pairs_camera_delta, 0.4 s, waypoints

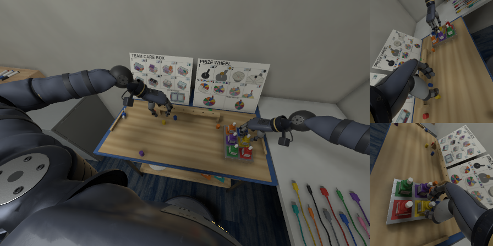R 313 69 611, 1 61 79, -78 -49 38, 29, tips 15 25 124, 24 69 125, 7 69 125, -10 40 66, -21 39 60. L -110 -43 577, 0 61 80, -98 16 -13, 34, tips 15 -22 125, 23 -71 125, 6 -71 126, -10 -40 66, -22 -39 60. Base. Head 23 53. Camera 625, 0 -61 -79

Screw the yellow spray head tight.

R: position x=+0 y=+1 z=+0 rotation rx=-0.5 ry=-21.2 rz=-27.9 grip=-1 thumb thumb_x=+0 thumb_y=+0 thumb_z=+0 middle middle_x=+0 middle_y=+0 middle_z=+0 ring ring_x=+0 ring_y=+0 ring_z=-1 little little_x=-1 little_y=+0 little_z=+0 | L: position x=+0 y=+0 z=+0 grip=-1 thumb thumb_x=+0 thumb_y=-1 thumb_z=+0 middle middle_x=+0 middle_y=+1 middle_z=+0 ring ring_x=+0 ring_y=+0 ring_z=-1 little little_x=+0 little_y=+0 little_z=+0 | base forward=+0 left=+0 turn_left=+0.0
